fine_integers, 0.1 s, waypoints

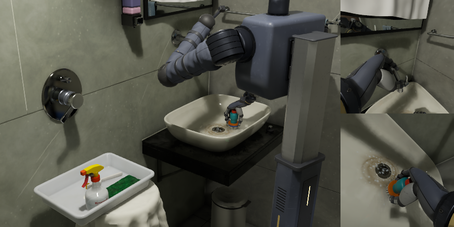R 488 -260 774, 0 0 -100, 96 28 0, 49, tips 15 16 124, 21 79 125, 3 80 125, -13 73 122, -28 75 109. L 573 -138 1213, 22 -64 -74, -97 -3 -26, 20, tips 15 -23 124, 16 -72 126, 6 -43 74, -10 -40 66, -22 -39 59. Base. Camera -911 1148 1622, 75 -54 -38, -58 -81 0
48791,-25976,77435,18823,25106,40,4901,1522,1563,12447,2095,7909,12535,335,8018,12497,-1269,7319,12204,-2791,7514,10935,57309,-13809,121276,18305,-19576,9464,1981,1493,-2275,12443,1551,-7182,12571,617,-4330,7382,-971,-4000,6611,-2151,-3907,5950,0,0,0

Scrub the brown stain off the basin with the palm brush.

51521,-24779,77461,18925,25258,-40,3517,1623,4267,11847,2096,6161,12249,450,7065,12319,-1268,7209,12153,-2786,7502,10935,57428,-13801,121153,18311,-19573,9459,1986,1505,-2296,12443,1546,-7144,12571,613,-4342,7406,-974,-4001,6623,-2119,-3911,5871,-7,2,3
